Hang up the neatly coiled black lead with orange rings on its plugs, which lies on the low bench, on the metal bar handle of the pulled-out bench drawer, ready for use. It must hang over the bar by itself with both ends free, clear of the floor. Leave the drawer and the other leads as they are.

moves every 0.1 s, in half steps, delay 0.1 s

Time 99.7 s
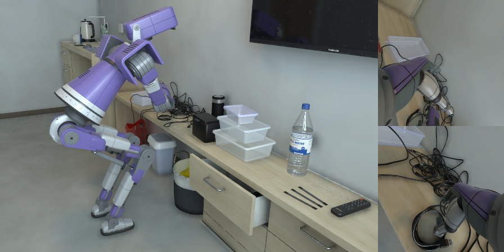C518 R468658781501600500555499583026t516519606i516575607m506543574r490540566e466612686 L440590804597523488498462408096t515512623i521394624m504394625r487393622e354616742

R502532501e512492502
R501526498e508494501
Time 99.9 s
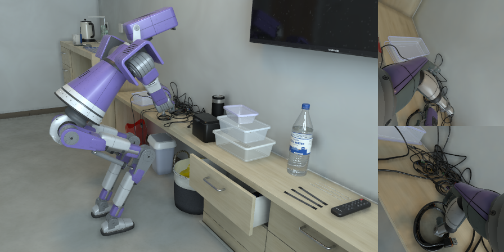C518 R468661782501600500555499583026t516519606i516575607m506543574r490540566e467612686 L440589804597523488498462408096t515512623i521394624m504394625r487393622e354616742

R501518498e508496501
R500512500e507496503
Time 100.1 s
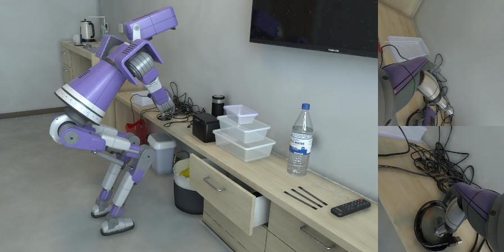C518 R468664781501600500556499583026t516519606i516575607m506543574r490540566e468611686 L440589804597523488498462408096t515512623i521394624m504394625r487393622e354616741

R500508500e506496502
Re504498501
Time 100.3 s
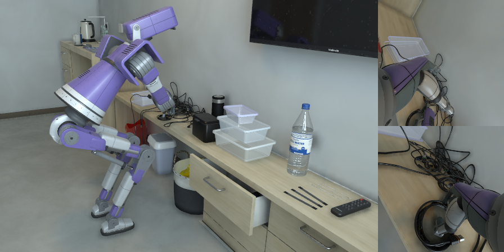C518 R468665781501600500556499583026t516518606i516575607m506543574r490540566e469611687 L440590804597523488498462408096t515512623i521394624m504394625r487393622e354616741

hold
hold
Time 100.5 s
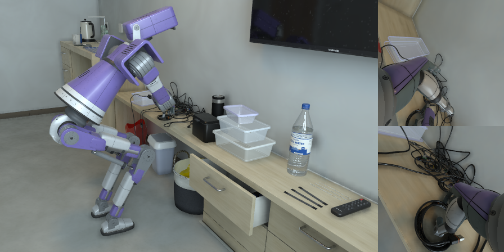C518 R468665781501600500555499583026t516519606i516575607m506543574r490540566e469610687 L440589804597523488498462408096t515512623i521394624m504394625r487393622e354616741

hold
Rt501505500i500495500
